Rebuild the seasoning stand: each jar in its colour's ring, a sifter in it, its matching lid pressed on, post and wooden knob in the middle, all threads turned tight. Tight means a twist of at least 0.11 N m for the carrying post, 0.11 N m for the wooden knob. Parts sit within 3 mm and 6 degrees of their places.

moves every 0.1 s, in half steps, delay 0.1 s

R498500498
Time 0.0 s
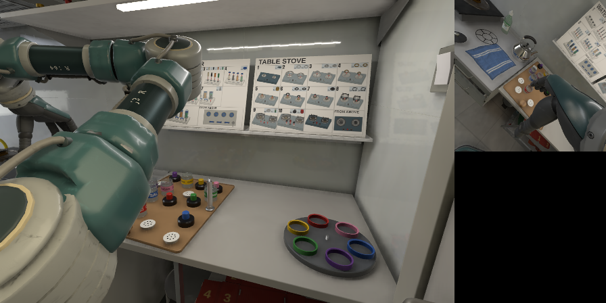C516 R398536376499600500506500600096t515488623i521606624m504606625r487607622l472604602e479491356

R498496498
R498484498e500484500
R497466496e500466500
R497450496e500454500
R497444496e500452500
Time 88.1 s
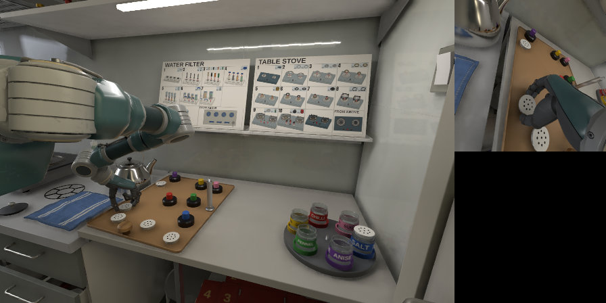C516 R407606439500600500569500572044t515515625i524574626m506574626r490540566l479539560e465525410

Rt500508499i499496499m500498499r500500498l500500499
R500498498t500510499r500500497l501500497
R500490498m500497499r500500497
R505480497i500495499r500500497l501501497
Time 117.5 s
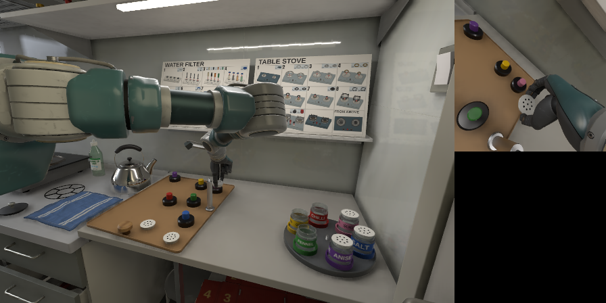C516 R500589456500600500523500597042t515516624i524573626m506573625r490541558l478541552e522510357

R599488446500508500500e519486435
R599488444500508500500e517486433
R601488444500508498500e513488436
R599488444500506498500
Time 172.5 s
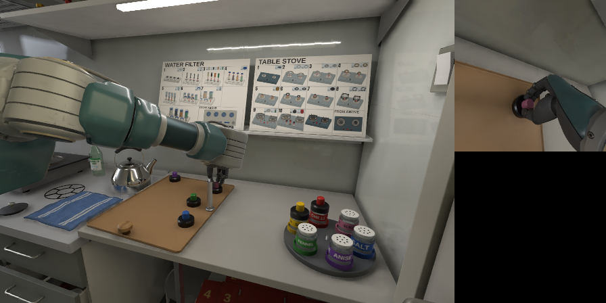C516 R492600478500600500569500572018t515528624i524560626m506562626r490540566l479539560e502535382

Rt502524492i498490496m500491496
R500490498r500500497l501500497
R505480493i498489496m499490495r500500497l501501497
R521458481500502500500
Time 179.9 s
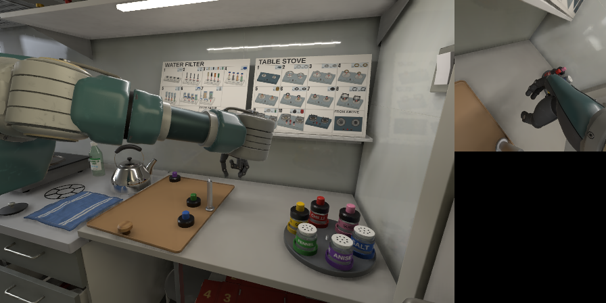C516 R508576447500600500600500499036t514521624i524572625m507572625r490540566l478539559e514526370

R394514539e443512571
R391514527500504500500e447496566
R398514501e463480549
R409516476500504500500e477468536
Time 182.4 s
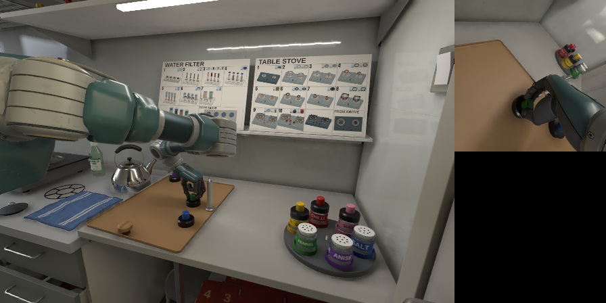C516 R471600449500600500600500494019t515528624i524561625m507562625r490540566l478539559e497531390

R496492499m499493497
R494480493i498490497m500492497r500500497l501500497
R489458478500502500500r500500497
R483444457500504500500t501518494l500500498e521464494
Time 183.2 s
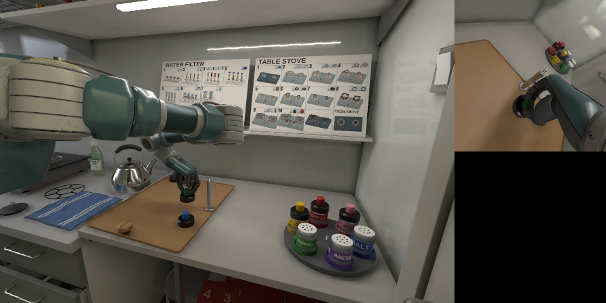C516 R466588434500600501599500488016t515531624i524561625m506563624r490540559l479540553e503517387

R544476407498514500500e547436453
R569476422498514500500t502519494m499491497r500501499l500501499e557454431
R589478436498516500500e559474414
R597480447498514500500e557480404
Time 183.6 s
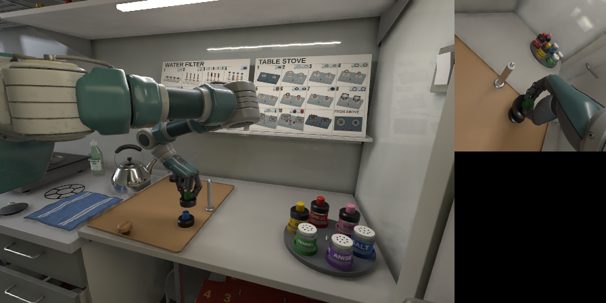C516 R475583417500600501598500479016t515531624i524560625m506563625r490541557l478541551e514507375

R599482455498514498500r499502499e553482401
R599482455498514498500e544486401
R599482457500514498500e536486398
R599482457500514500500e530488398
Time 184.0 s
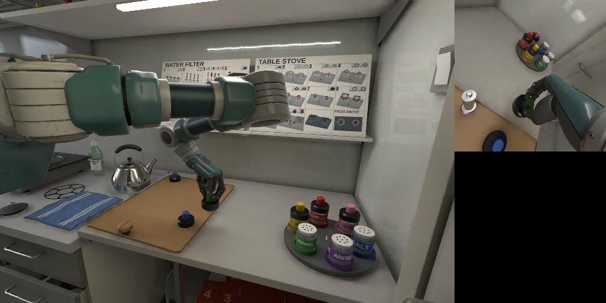C516 R496579407500600500595500469015t515531624i524560625m506563625r490543556l478541551e523504354

R599482457500514500500e521492404
R602482458500514498500
R602482458500514498500
R599482457500514498500
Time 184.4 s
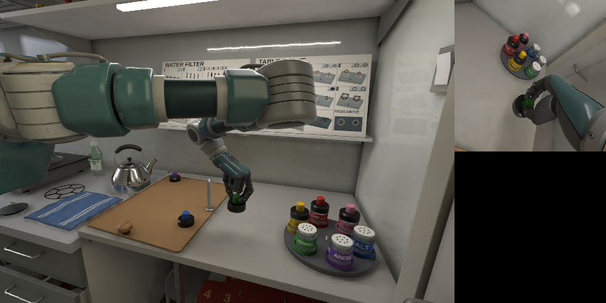C516 R514577399499600500592500461015t515531624i524560625m506563625r490543556l478541551e526503340

R599482457502514498500
R599482457502514498500
R602484458500514500500
R600488459500512500500
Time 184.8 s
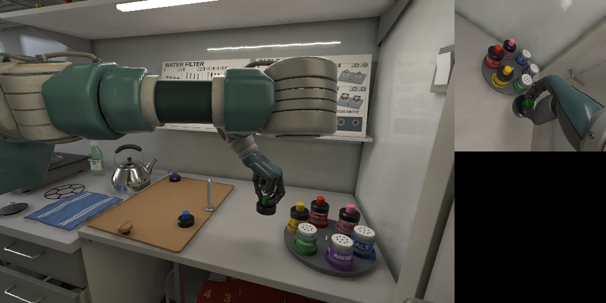C516 R537573389500600500587500451015t515531624i524560625m506563625r490543556l478541551e526504321

R596502459500512498500
R586516461500510498500
R558528474
R530532486
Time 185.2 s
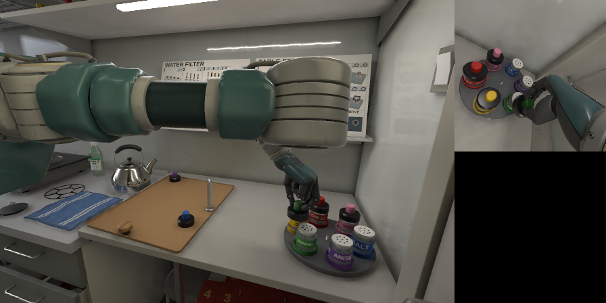C516 R556574381499600500583500445015t515531624i524560625m506563625r490543556l478541551e525506316

R507522494
R500508498
hold
hold
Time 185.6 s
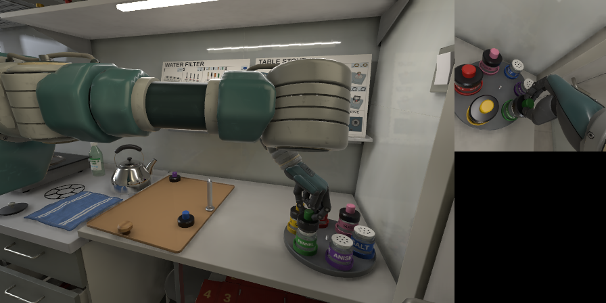C516 R559578381500600500583500445015t515531624i524560625m506563625r490543556l478541551e525506316

R498510498
R498522500
R498530500
R496528499m500490496
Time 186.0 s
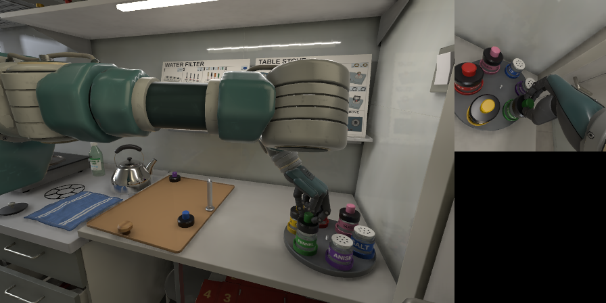C516 R559581381500600500583500445015t515531624i524560625m506563625r490543556l478541551e525506317

R496526499
R498524498
R498524498
R498530498
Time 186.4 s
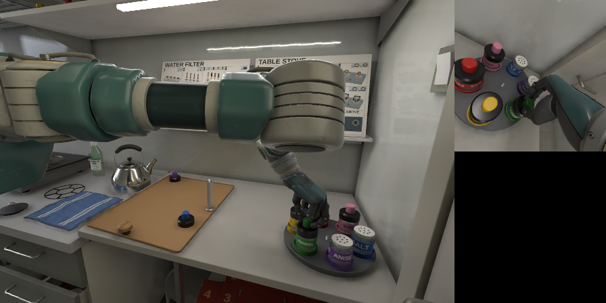C516 R559585381501600500583500445015t515531624i524560625m506562624r490543556l478541551e525507319

R498530498
hold
hold
R498518498t501510498i499496499m500495499
R498510498t500501500i500500501m500499500
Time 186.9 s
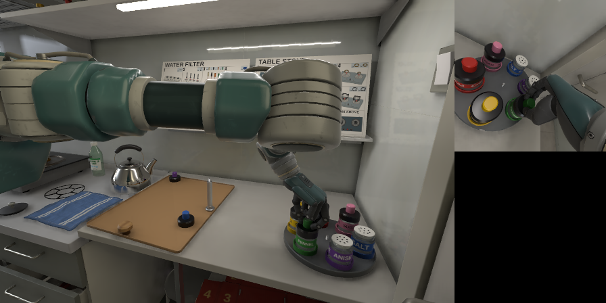C516 R559585381501600501583500445015t514531623i524559624m506562624r490543556l478541551e525507319

R498502498t500499500i500501500m500501500
R496492499t500499500i500502500m500502500
R494476499t500499500i500503500m500502500
R492454500500498498500t500498500i500503500m500503500
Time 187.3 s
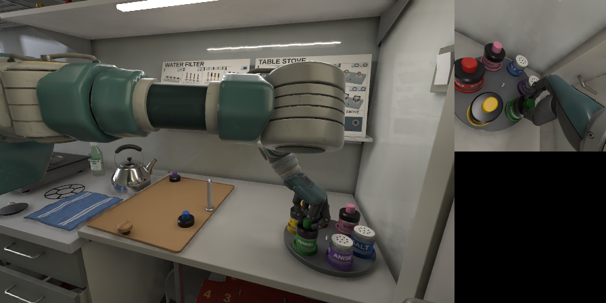C516 R559585381500600500583500445019t514529624i525561625m506564624r490543556l478541551e525507318

R484422503502488500500t501493500i500509500m500507500r500499504l500499502
R469404509502478500500t501494500l501498505
R444416518500472500500i499506500r500498507l500499504
R418444528500468500500r500500504
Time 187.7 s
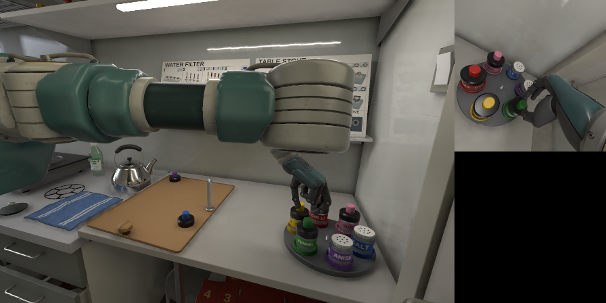C516 R557572382500600500587500451032t515523624i525569625m506571625r490542559l478540554e524506313

R400482538500466500500m500500501r500500503l500500502
R392510539500466500500r500500502
R390528540498466500500i500501500l501500502
R389534538500464500500r500500502
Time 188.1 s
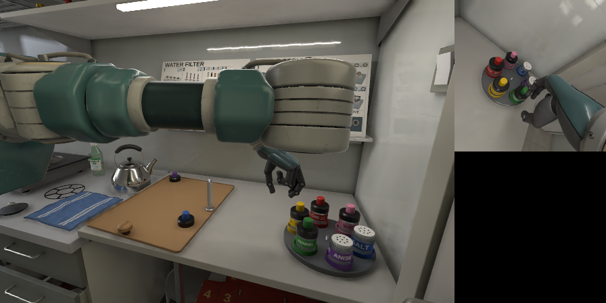C516 R539566389501600500596500472034t515522624i524571625m506572625r490541564l478540557e525505314

R389536538500464502500r500499501l500500502
R391536537500466502500r500499501
R391536537500466502500l500499501
R391536537500466500500
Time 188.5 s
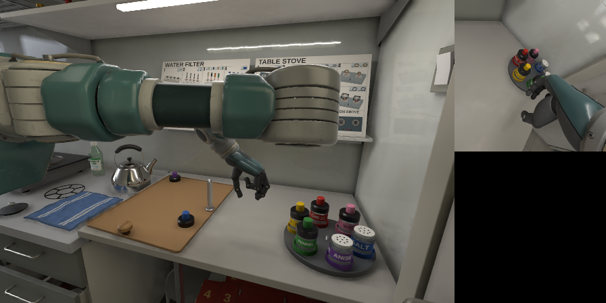C516 R515574398500600500600500499035t515522624i524572625m506572626r490540566l478540559e526508329

R391536537500464500500e496482597
R391536537500464500500l501500500
R394532539500466500500
R391538535498466502500
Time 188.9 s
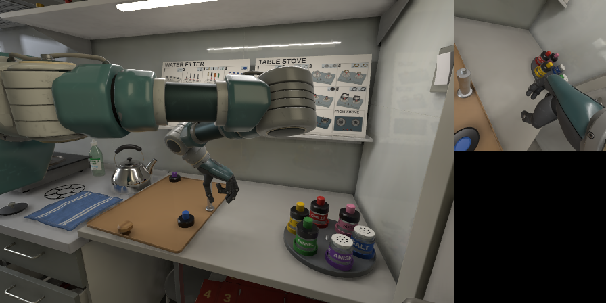C516 R496581405501600500598499521035t515522624i524572625m506572626r490540566l478539559e525506344

R395540536500468502500e467526597
R401542535502472502500e461526594
R424540526502482500500e463528575
R452534516e473526547
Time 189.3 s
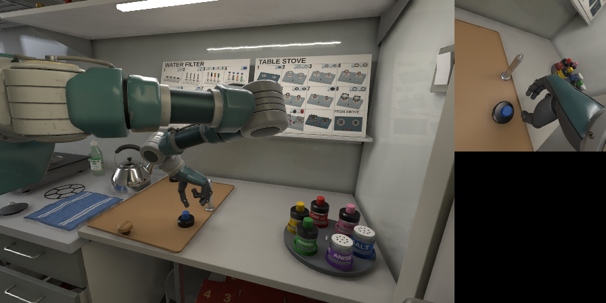C516 R475589413500600500591500542035t515522624i524572625m506572626r490540566l479539559e519511365

R478522505e488512521
Re497504505
hold
hold
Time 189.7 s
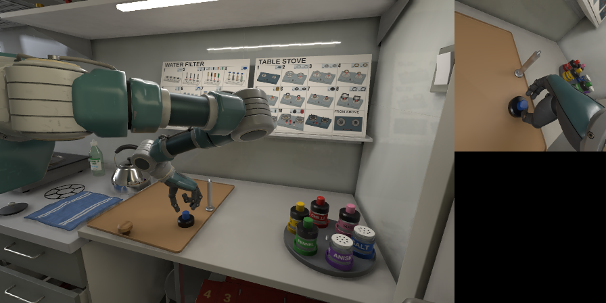C516 R469594415500600500589500545035t515522624i524572625m506572626r490540566l479539559e515514372

R498498500
hold
hold
R500498500
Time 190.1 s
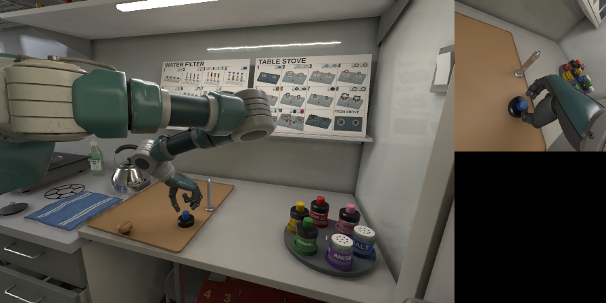C516 R469594416500600500590500545035t515522624i524572625m506572626r490540566l479539559e515514372

hold
hold
R498500498
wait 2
R498518498t500504501i500496501m500494500
R496536499
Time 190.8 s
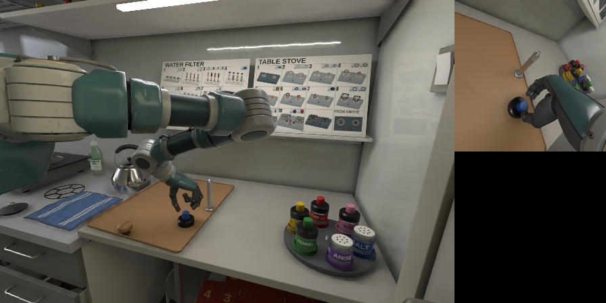C516 R470594416500600500590500545034t515522624i524572625m506572626r490540566l479539559e515515372

R496538499t500504500i500495500m500494499
R496524499t500505500i500493500m500494500
R498510498500500500500t500505500i500494500m500495500
Rt500505500i500494500m500495500
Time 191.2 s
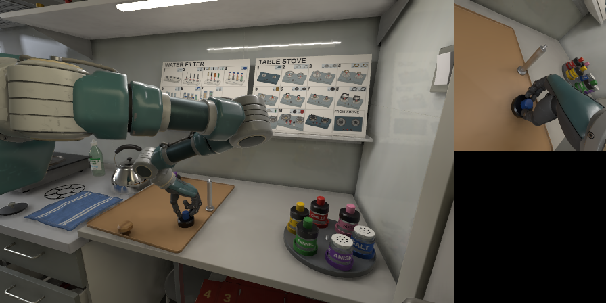C516 R469600416500600500590500544023t515527624i524566626m506564625r490540566l479539559e514518373

Rt500500499i500493500m500500499
Rt501508497i499495498m500496498
Rt501517495i499493497m500493497r500500497l500500498
R498498498t502518495l501500497
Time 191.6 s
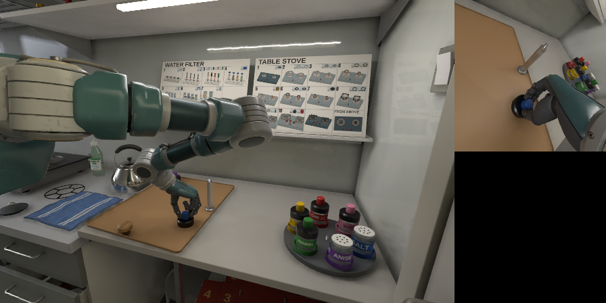C516 R469601416500600500590500544017t515529624i524561626m506561625r490540566l479539559e514518372

R498490498t502516496r500500497
R500478498r500500497l501501497
R505454497500504500500t502514496i498492497e512472487
R517430492500508500500m500493497r500500497l500500498e517458476
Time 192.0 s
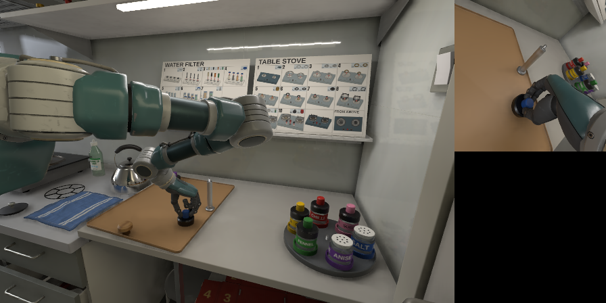C516 R470598416500600500590500544016t515530624i525562626m506561625r490540561l479540555e515516371

R540418487500516500500r500501497l500500498e529450453
R564422482500522500500e533452434
R583438478500528500500t501515495r500501498l500501498
R595456474500530500500r500501498
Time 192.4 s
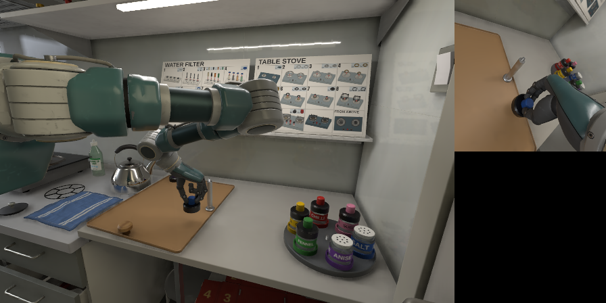C516 R479583413500600500594500533016t515530624i524562625m506561625r490541558l479540553e521507359

R602474472500530498500t501516495
R605482474500530498500m499492497r500501499l500501499
R604486472500530498500
R604486472500530500500t502517495i498491497r499501499e512494420
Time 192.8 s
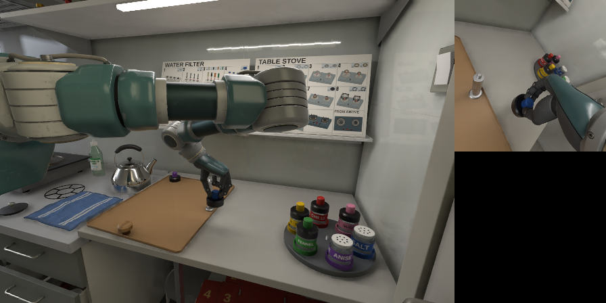C516 R500578407500600500599500513016t515530624i524562625m506561625r490542557l478541551e525505341

R606486471500530500500e505494427
R606486471500530498500t502518494e502496434
R604486472500528498500e500502443
R604486470500528498500e498502449
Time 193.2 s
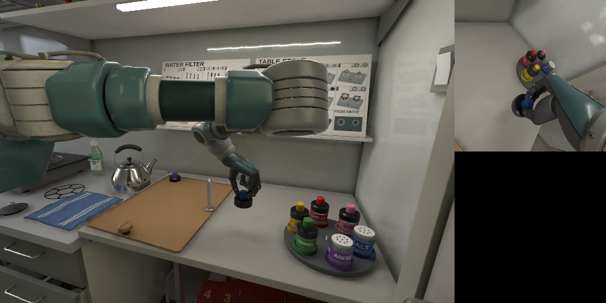C516 R522575401500600500600500492016t515530624i524562625m506561625r490542556l478542551e526504328

R604486470500530498500e497500458
R604486468500530498500e497500466
R604484468500530498500e498500472
R605484466500530498500e498500480
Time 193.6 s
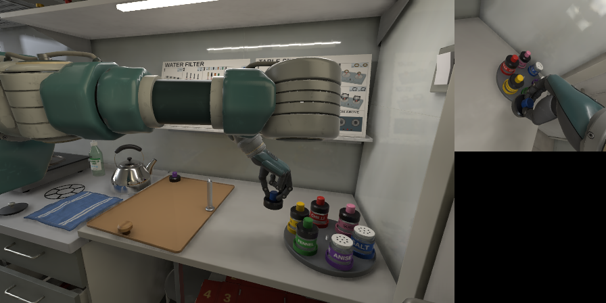C516 R544573395500600500596500472016t515531624i524562625m506561625r490542556l478542551e526505321

R603484464502530500500i498490497m500491496e499500488
R603486464502530498500t502520493i498489496m500490495e499500496
R603486464500530498500e499498506
R603486464500528498500e502498518
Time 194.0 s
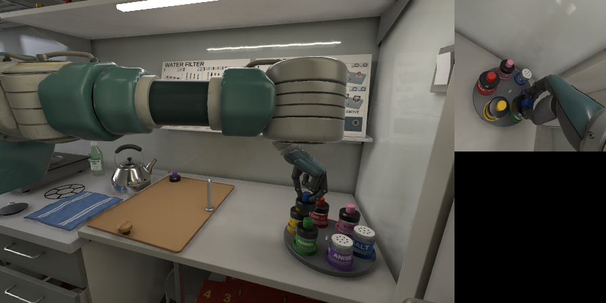C516 R563570389500600500589501455016t515531624i523562625m506561625r490542556l478542551e525505319

R603490464500528498500e501496526
R601500464500528498500e502496536
R591520468500524498500
R578538473500520498500
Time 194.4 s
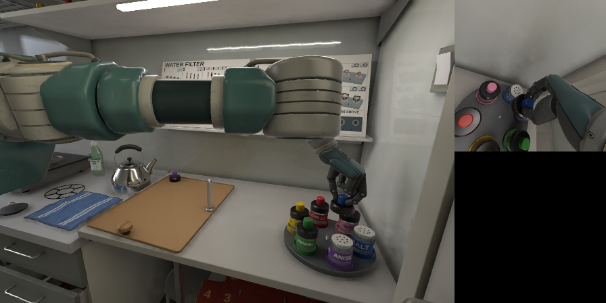C516 R586569381499600500577500436016t515531624i523562625m506560625r490542556l478542551e526504326

R549546479
R520542490
R501524496502500498500
hold
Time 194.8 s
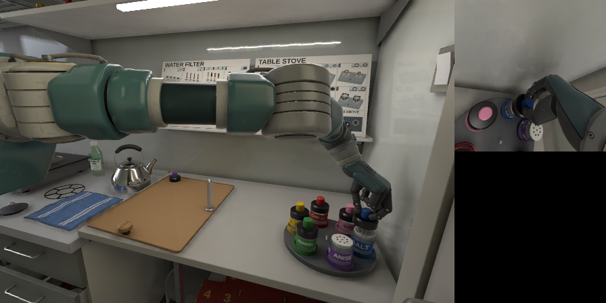C516 R596578377500600500573500431016t515531624i523562625m506560625r490542556l478542551e526506331

hold
hold
R498500498
R498502498
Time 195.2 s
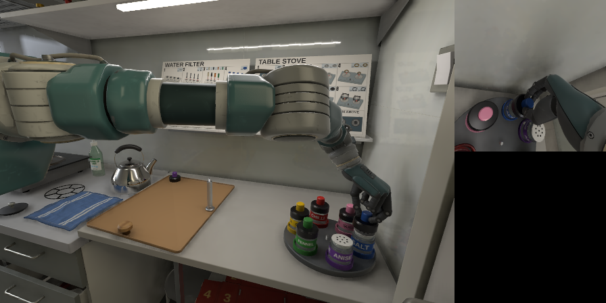C516 R596579377500600500572500431016t515531624i523562625m506560625r490542556l478542551e526506331

R495506497
R495514495
R495524497
R498530498
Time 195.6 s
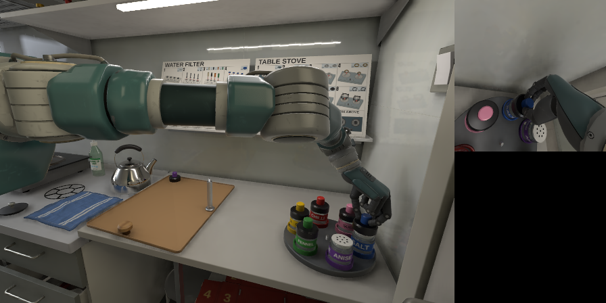C516 R595582377500600500572500431016t515531624i523562625m506560625r490542556l478542551e526507332

R498532498
R496528499t501520494
R495526497
R496530499
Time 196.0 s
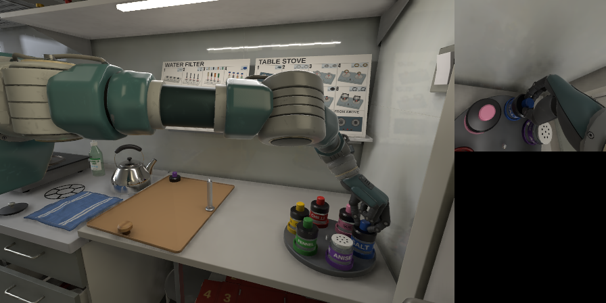C516 R596585377501600501572500431016t515530624i523561625m506560624r490542556l478542551e526508334

R498528498t502521493m500491497
R498528498
hold
hold
R498520498t501510498i499495499m500495499
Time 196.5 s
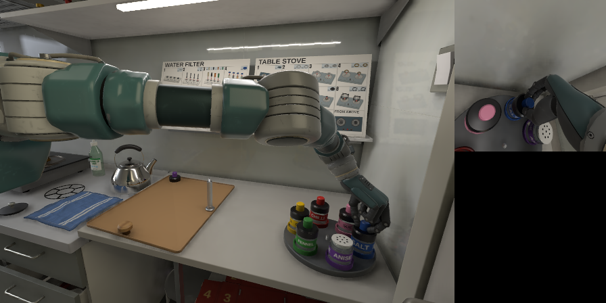C516 R596586377501600501572500431016t515531624i523562625m506561624r490542556l478542551e526509334

R496512499t500500501i500499500m500499500
R496504499t500499500i500501500m500501500
R496494499t500498500i500502500m500502500
R494478501t500498500i500502500m500503500
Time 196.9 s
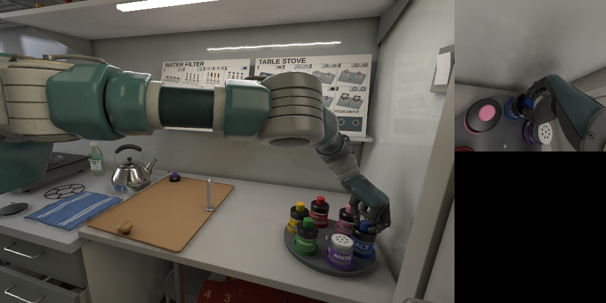C516 R596585377500600500572500431019t515528624i524563625m506562624r490542556l478542551e526509333

R489458504t500498500i500503500m500503500
R472432514500494500500t500494500i500507500m500508500r500500503l501498502
R455420528500486500500i500507500m500509500r500499504l501498503
R436436544500478500500m500506501r501497504l500498506
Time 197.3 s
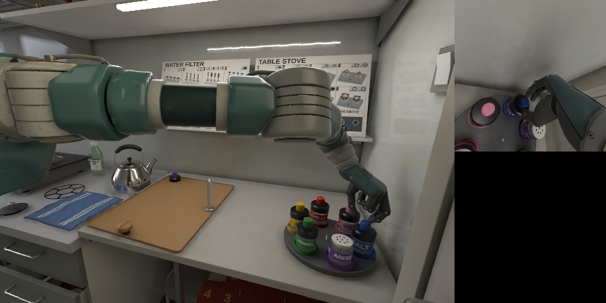C516 R593576379500600500574500433029t515524624i524568625m506568624r490542558l478540552e526507331

R419466560500470500500r500499505l500499504
R410494568498466500500r500499505
R408508568500464500500r500501503l501500502
R406518567500464502500r500500502
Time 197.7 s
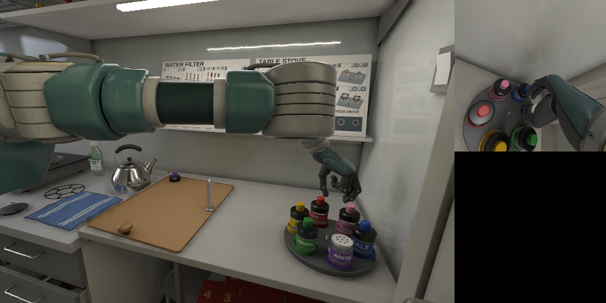C516 R575571393501600500588499452035t515522624i524571625m506572625r490540564l478539558e526505328

R406520567500464502500r500500502l501500502
R406520569500464502500
R408520568500466500500l500500501
R408520568500466500500
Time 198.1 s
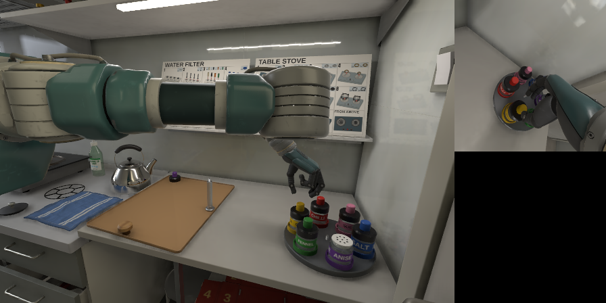C516 R557575407500600500597500475035t515522624i524571625m506572625r490540566l479539559e526506333

R408518568500464500500
R408518566500464502500
R408518566502464502500
R410520568502464500500
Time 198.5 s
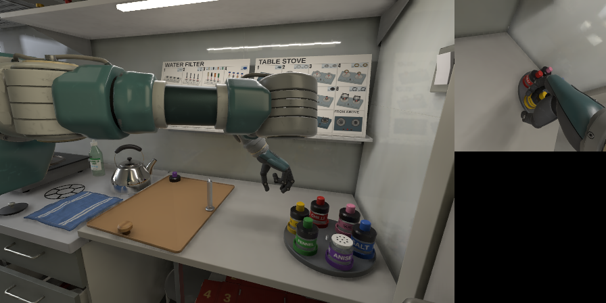C516 R540579422500600500600500500035t515522624i524571625m506572625r490540566l479539560e525508342

R410518568500464500500e489474572
R408518568500464500500e483470575
R411512570502466500500e480482570
R408516568500466502500e479508564
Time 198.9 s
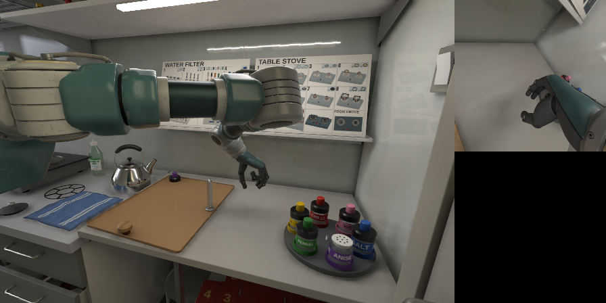C516 R522583436500600500597500525035t515522624i524572625m506572625r490540566l479539560e522505356

R411512570500464502500e475508565
R411510570500464500500e471510565
R409508572500464500500e469506566
R409508574502464500500e463506565
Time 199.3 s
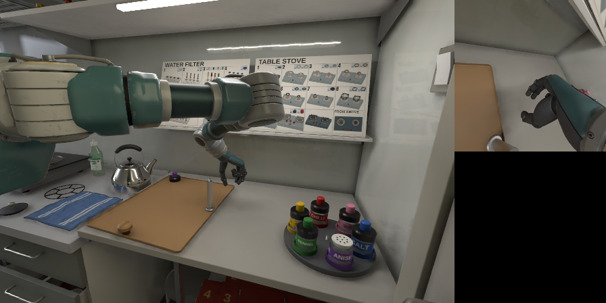C516 R506585449500600500589500545035t515522624i524572625m506572625r490540566l479539560e518506366

R411506574502464500500
R413504572502466500500
R411504572500466500500
R409504572500464500500e450508562
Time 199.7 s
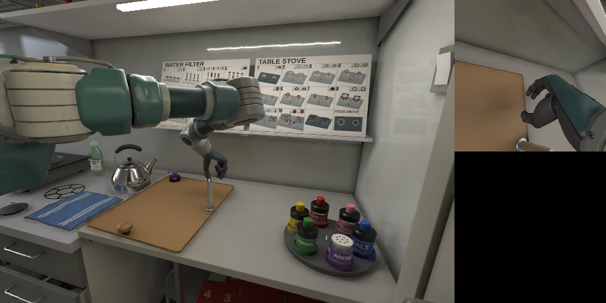C516 R487587466500600500574500568035t515522624i524572625m506572625r490540566l479539560e508508382

R411504574500464500500e445504561
R411506574502464502500e446508554
R411506572502464502500e440516556
R411506572502464500500e437518552
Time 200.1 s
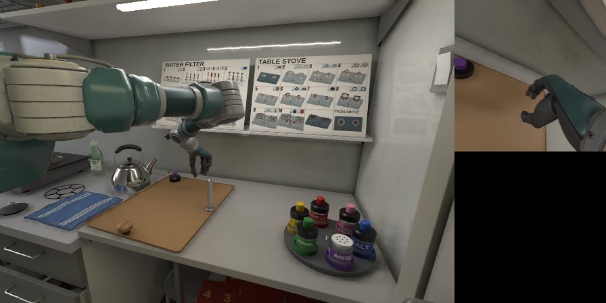C516 R469588482500600500554500584035t515522624i524572625m506572625r490540566l479539560e497510394

R411502574502466500500e429516552
R411506572500466500500
R411504574502466502500
R412514570502472500500
